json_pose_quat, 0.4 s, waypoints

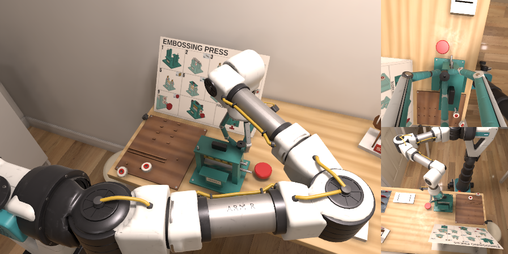R 472 -330 149, 0 0 -100, -89 46 0, 22, tips 0 -17 198, 15 8 199, -15 9 199. Base. Camera -126 -468 936, 59 30 -75, 35 -93 -9
{"arm": {"position": [0.472, -0.330, 0.149], "rotation": [0.000, 0.521, -0.853, 0.000], "gripper": 0.022, "thumb": [0.000, -0.017, 0.198], "index": [0.015, 0.008, 0.199], "middle": [-0.015, 0.009, 0.199]}, "base": [0.000, 0.000, 0.000]}

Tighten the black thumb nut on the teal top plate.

{"arm": {"rotation": [0.001, 0.003, -1.000, -0.001], "gripper": 0.006, "thumb": [0.000, -0.007, 0.195], "index": [-0.002, 0.001, 0.193], "middle": [0.000, -0.001, 0.193]}}
